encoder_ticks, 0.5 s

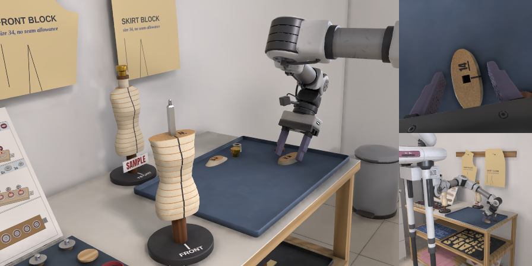R joints -21 95 116 95 96 96 -165, 719 -74 784, -1 54 -84, 100 3 0, 62. Torso joints 629. Base. Camera 25 831 1213, 74 -61 -30, -65 -76 -5
1804,3131,3363,3130,3139,3138,172,62,629,0,0,2048

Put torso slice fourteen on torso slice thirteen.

1804,3129,3364,3130,3140,3136,171,36,629,0,0,2048
